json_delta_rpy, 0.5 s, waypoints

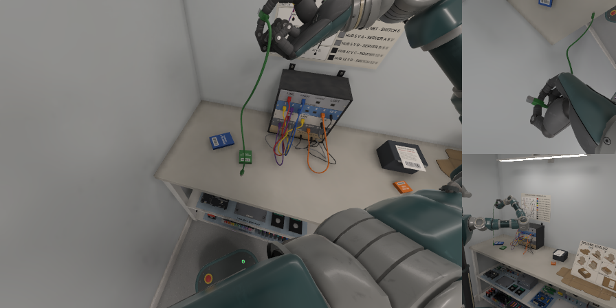R 443 -214 536, 50 81 30, 8 30 -95, 0, tips 19 36 106, 19 56 108, 6 45 63, -10 43 56, -22 42 51. Base. Camera 119 -33 631, 53 -21 -82, -37 -93 0

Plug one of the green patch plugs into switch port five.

{"arm": {"position": {"x": 6.7, "y": 3.4, "z": 2.5}, "rotation": {"roll": 10.8, "pitch": 1.2, "yaw": -3.4}, "thumb": {"thumb_x": -1.0, "thumb_y": 5.0, "thumb_z": -2.0}, "index": {"index_x": 0.7, "index_y": -5.7, "index_z": -3.4}, "middle": {"middle_x": 0.0, "middle_y": 0.0, "middle_z": 0.1}, "ring": {"ring_x": -0.1, "ring_y": 0.2, "ring_z": -0.4}, "little": {"little_x": 0.6, "little_y": -0.7, "little_z": 0.5}}, "base": {"forward": 0.1, "left": 0.1, "turn_left": 0.0}}
